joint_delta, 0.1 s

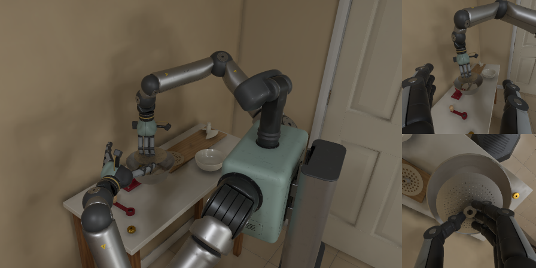R joints 125 20 -121 89 -72 34 39, 571 -129 223, -1 2 -100, -44 90 2, 13, tips 0 -14 145, 23 13 146, 0 17 147, -23 11 145. L joints 19 44 18 132 -66 25 156, 450 140 378, 28 -96 -7, -94 -26 -21, 126, tips 0 76 145, 23 -74 147, 0 -74 147, -23 -74 147. Torso joints 721. Base. Camera -158 891 1010, 38 -78 -49, -89 -45 4

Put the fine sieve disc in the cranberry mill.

R485505500508509483509487t500507497i500497499m500492497r500499500
